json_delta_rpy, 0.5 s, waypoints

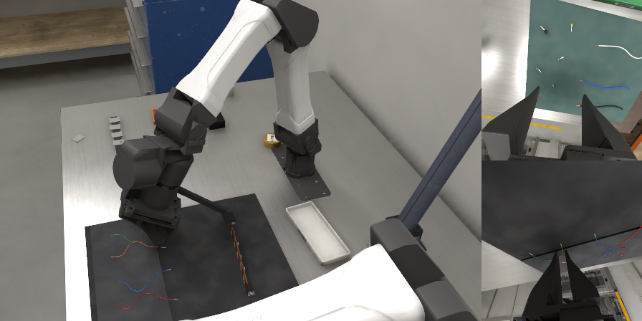R 391 -154 25, 43 -8 -90, 18 98 -1, 13. L 397 296 105, -8 -3 -100, 0 100 -3, 75. Camera 433 492 697, -23 -76 -61, -96 29 0

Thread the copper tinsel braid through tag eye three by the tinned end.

{"right": {"position": {"x": 2.2, "y": -0.5, "z": -8.2}, "rotation": {"roll": 0.0, "pitch": 0.0, "yaw": -0.1}}}
